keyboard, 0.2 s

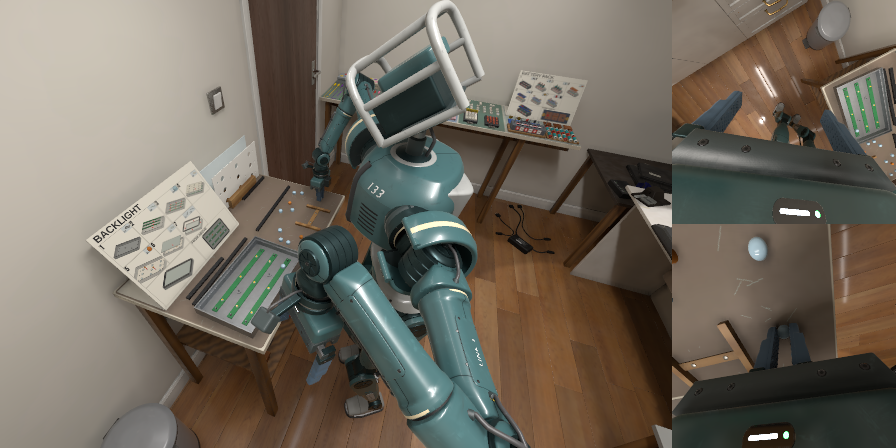R -24 871 1085, 0 100 -1, 38 1 93, 16. L -36 499 229, -20 97 -12, -50 0 86, 110. Base. Camera 884, 4 69 72, 100 -5 0

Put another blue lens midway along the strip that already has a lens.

R> r14 x3
